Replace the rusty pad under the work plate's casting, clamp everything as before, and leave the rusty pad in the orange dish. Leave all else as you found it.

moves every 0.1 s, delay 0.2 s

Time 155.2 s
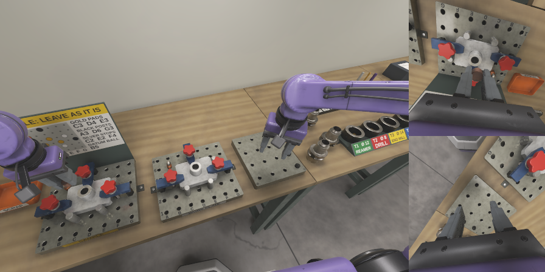C549 R551612332500600500407500538054e609529277 L404612306498599510406501466022e370547226

L427504491516497508500e516600462
L416507487518497508500e525583454
L411511484519496509500e530564451
L411515482519496509500e535557456
L416519483519496510500e538551463
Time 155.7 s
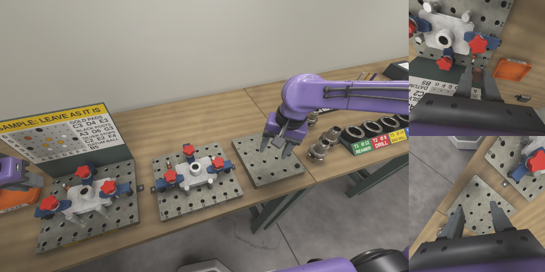C549 R551612332500600500407500538054e609529277 L381613305491595529406502465022e368591213

L428520485517497509500e534541471
L442519488514498508500e527528477
L461513492510498506500e517515484
L478507495e509507491
hold
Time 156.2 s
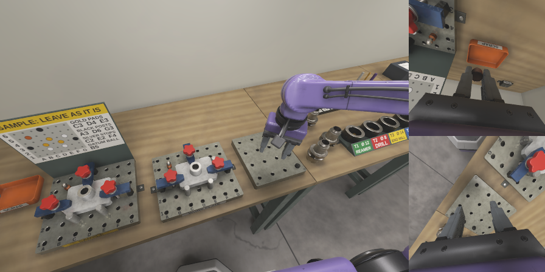C549 R551612332500600500407500538054e609529277 L351619300481584551407501462022e381610199

hold
hold
hold
L498512505503500501500e503499494
L497524510506500503500e507501491
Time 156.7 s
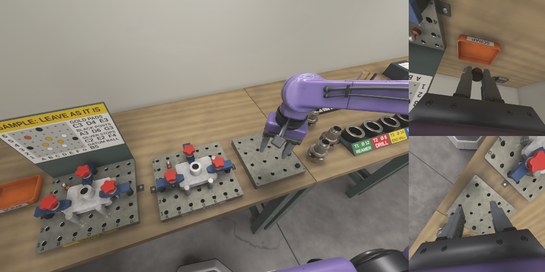C549 R551611332500600500407500538054e609529277 L345621298477581554408500461022e383611197

L494538515509500504500e510502487
L493545518511500505500e510502487
L491546521510500505500e504498492
L491542522508500504500e499499500
L491535522e494500509
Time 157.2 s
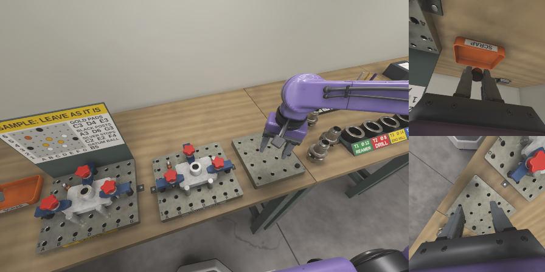C549 R551612332500600500407500538054e609529277 L343632303474575561408500461022e385612194

L491529521e493502514
L492522518
L493516515
L496510510
L498505505
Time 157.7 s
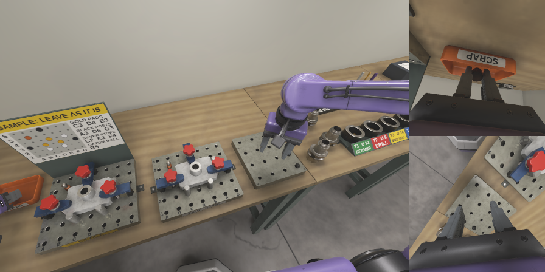C549 R551612332500600500407500538054e609529277 L340645311472571565408500461022e384612196

hold
hold
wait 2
L500500500500501500515
hold
L500500500
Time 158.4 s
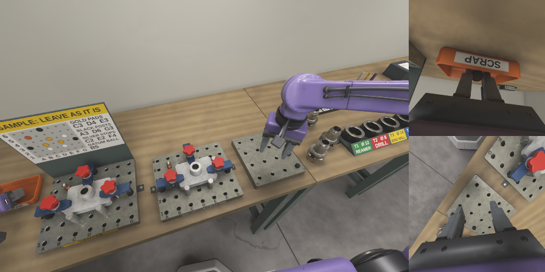C549 R551612332500600500407500538054e609529277 L339647313472570565408500461022e383612198

hold
L501498499
L504490491
L508480482
L511471473499500499500e511498479
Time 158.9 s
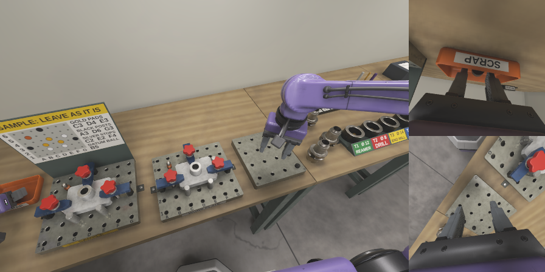C549 R551612332500600500407500538054e609529277 L339646313473570566408500462037e383612198

L514464468496500498500e510495478
L515459463491500496500e503487481
L517454459485500494500e495478485
L518451457481500493500
L519450457480500492500
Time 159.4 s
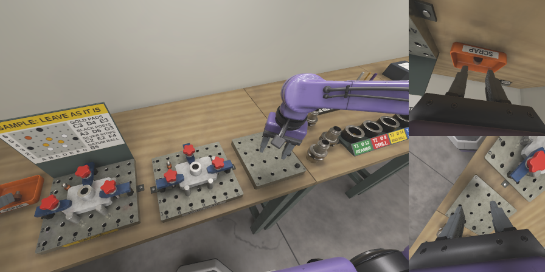C549 R551612332500600500407500538054e609529277 L344634302474574562408500461037e386610191

L517454461481500493500
L515462467484500494500
L510474478488501496500
L506486488493501497500
hold
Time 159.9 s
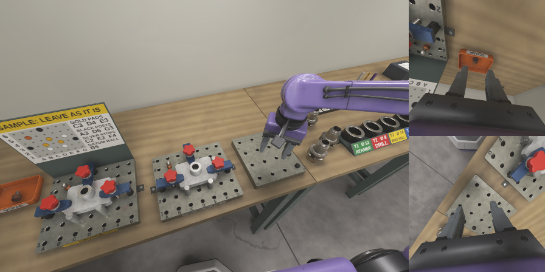C549 R551612332500600500407500538054e609529277 L350617287482588543408500461037e381599187

hold
hold
hold
hold
hold
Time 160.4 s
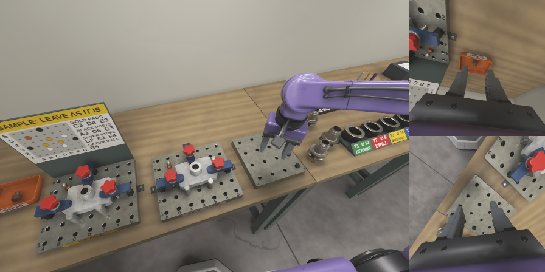C549 R551612332500600500407500538054e609529277 L351615285484591539408500462037e380596188

hold
hold
hold
hold
hold
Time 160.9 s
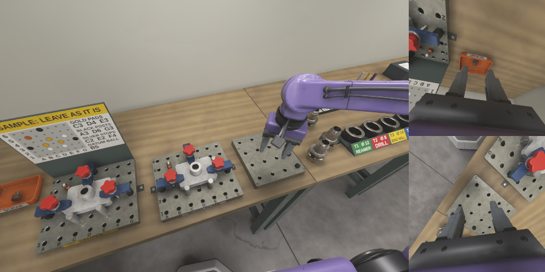C549 R551612332500600500407500538054e609529277 L351615285484591539408500462037e380596188

done
